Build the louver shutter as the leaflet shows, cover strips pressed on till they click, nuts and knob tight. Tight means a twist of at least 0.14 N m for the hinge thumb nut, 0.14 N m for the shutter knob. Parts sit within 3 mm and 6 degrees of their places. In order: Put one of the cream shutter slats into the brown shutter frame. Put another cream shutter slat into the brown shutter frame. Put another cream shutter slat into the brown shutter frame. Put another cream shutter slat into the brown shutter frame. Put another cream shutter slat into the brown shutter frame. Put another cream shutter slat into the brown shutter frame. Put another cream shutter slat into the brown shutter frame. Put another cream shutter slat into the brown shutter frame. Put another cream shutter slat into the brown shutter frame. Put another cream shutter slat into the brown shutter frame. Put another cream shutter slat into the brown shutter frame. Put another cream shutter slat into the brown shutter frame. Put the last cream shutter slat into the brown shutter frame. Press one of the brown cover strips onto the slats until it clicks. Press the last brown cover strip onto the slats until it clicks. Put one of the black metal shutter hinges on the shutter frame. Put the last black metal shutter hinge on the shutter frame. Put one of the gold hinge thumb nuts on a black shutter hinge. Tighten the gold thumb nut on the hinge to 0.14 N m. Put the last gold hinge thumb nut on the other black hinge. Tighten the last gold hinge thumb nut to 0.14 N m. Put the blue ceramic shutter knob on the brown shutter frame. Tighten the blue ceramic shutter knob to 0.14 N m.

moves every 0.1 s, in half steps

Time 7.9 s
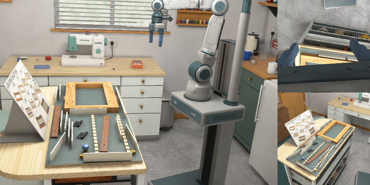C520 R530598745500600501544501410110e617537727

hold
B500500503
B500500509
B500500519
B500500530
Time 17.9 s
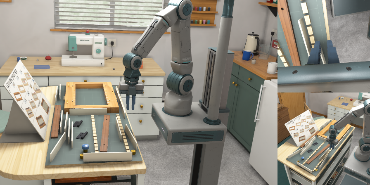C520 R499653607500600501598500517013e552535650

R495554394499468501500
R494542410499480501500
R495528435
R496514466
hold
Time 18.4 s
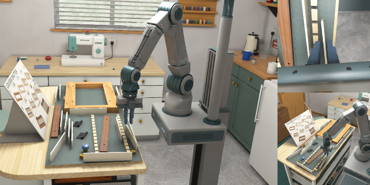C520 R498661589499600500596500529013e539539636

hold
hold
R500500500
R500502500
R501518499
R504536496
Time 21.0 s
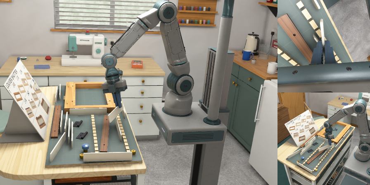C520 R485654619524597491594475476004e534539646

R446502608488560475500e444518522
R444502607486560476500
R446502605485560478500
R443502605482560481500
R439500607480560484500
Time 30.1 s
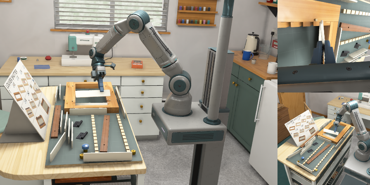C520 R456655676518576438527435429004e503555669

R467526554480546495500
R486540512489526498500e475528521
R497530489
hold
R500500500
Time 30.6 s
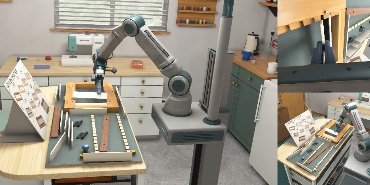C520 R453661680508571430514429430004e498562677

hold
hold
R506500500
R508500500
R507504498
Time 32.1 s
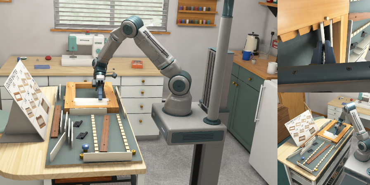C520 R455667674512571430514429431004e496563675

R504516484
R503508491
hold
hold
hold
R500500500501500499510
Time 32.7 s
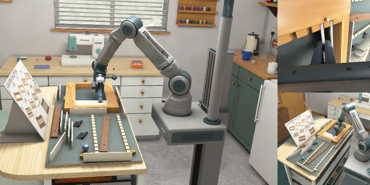C520 R456669671513571431514429431004e495564674

R500500500501500499509
hold
hold
R498488511
R494468530
R495446526501492501500
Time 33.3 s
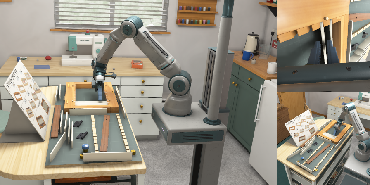C520 R455666674514571431513430430013e496563674

R503430494504478501500
R511440447509460503500
R518468416513442507500
R519492400514432508500
R519500397514428508500e510488422
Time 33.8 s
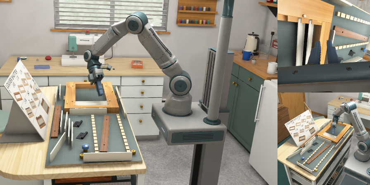C520 R458655664531577444538436433013e501556663

R518502396513428512500
R516504398512428514500
R515502399510430515500
R513502398508430515500
R512502396505430518500
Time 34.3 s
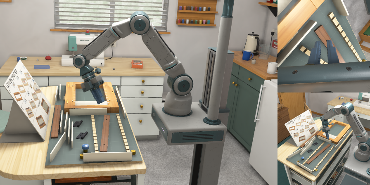C520 R462656635547587483581450470013e505554646

R511502398503428517500
R509500396501430517500
R508502395498430517500
R506502394496430519500e524502445
R506502391494430519500
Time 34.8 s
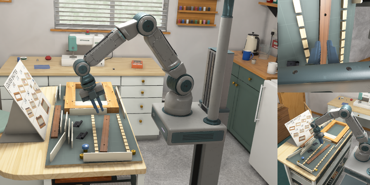C520 R463656608534593510590464526013e511554632

R505500389492430517500
R506500391489430515500
R506500391488430513500
R507502387486428512500
R506502385485428510500
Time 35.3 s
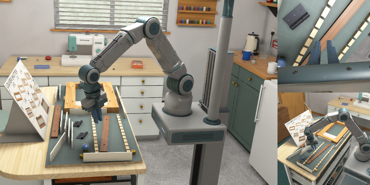C520 R465656579512598517559479578013e514556621

R506500385483430509500
R507500384482430508500
R510500384482430505500e495524465
R511504382482436502500e491532459
R513512381484446499500
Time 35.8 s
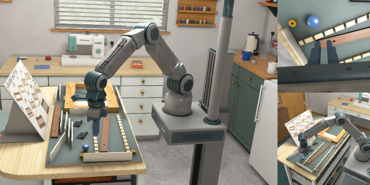C520 R467657548500600505503495600013e512562612

R510518395489462500500
R507520419494480500500
R507514452
R502508480
hold
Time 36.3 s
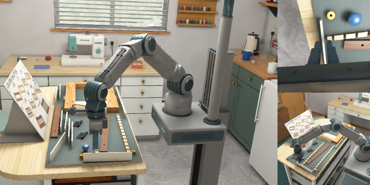C520 R469660530500600501485499599013e510572602

R499500501
hold
R501510499
R504528498
R504540498
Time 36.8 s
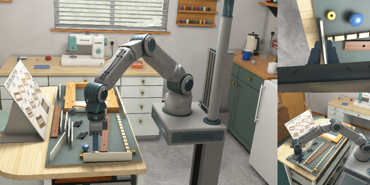C520 R469663530500600500485500599013e509573602

R503542500
R500528500
R500514500
hold
hold
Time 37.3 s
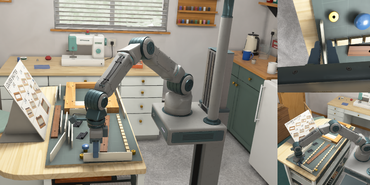C520 R469669530500600500485500599013e508575600

hold
R500500500500500500487
hold
hold
hold
R501482501
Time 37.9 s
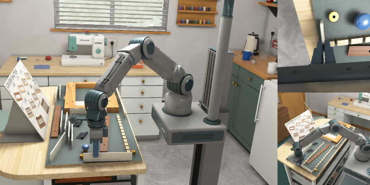C520 R469669530500600500485500599004e508576600

R501452501
R498426517500508500500
R494420544506522500500
R490438578511540500500
R490468608515554498500
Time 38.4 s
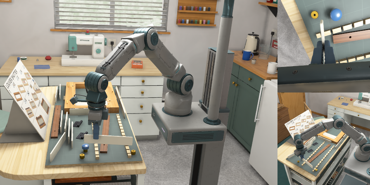C520 R468653541500600505505495600004e512566607

R487492625517564497500
R486502632517568494500
R488504631517568491500e509470541
R489502629515568490500
R490500628514568488500
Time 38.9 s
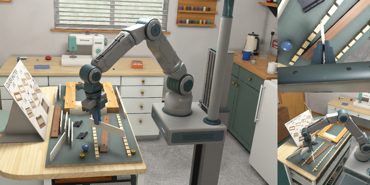C520 R465654574513598515559480578004e515557618

R490500628514568488500
R490502625511568485500
R492502623509568484500
R492502623508568483500
R490500622505568483500
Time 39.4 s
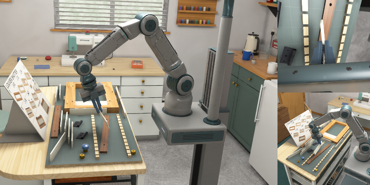C520 R463654606534594508589465528004e512553631

R490500619502568483500
R487500619502568483500
R487500619499568483500e478504550
R487500616497568483500
R486500615494566483500
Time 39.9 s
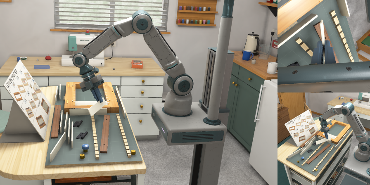C520 R461654637545587482584451474004e507553645

R484502617494566483500
R482502617492568485500
R482500617490568488500
R480498615488568489500
R479500617485568489500
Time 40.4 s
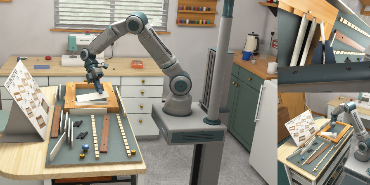C520 R456654667534579449549439438004e501557664

R476502614484568491500e480526574
R476506614484568493500e483528574
R482518587487556496500
R491536539493536499500
R499538501497518500500
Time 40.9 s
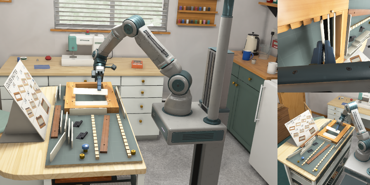C520 R452659687509571430515429431004e497563680

R501522490
hold
hold
hold
R501502496
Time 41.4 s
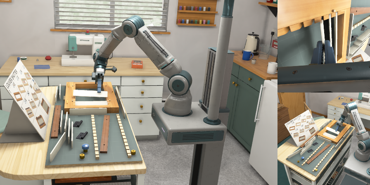C520 R452661686508571430514430430004e497564680

R503506491
R502510489
R502510489
R505510491
R507508493
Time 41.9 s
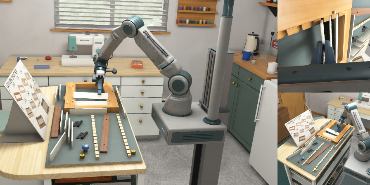C520 R453663684508571430514430430004e496564680

R505510491500498497500
R502514486501496496500
R502520480501494496500
R502522477501494496500
R503520479501496496500
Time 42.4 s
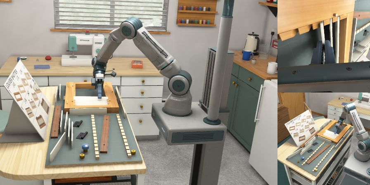C520 R454668680513571431514430430004e494565678

R504516484
R501510490
hold
hold
hold
R500500500500500500510
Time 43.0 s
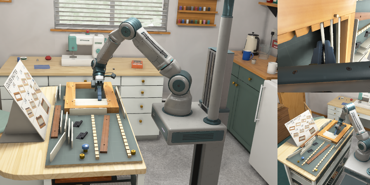C520 R454669678514571431514430430004e493566677

R500500500500500500509
hold
hold
R498486511
R493464531
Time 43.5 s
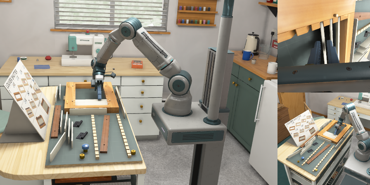C520 R454668679514571431514430430013e494566677

R491442524503496500500
R490432488507488501500
R488442437513476504500e525464441
R485470401519466506500e517470423
R483496383520462508500e511480418
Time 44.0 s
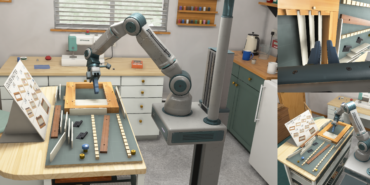C520 R451655671521577440526436427013e499559668

R480504380522460509500
R480502380522460512500
R480500380520460513500
R480502380519462515500
R479504382518462516500
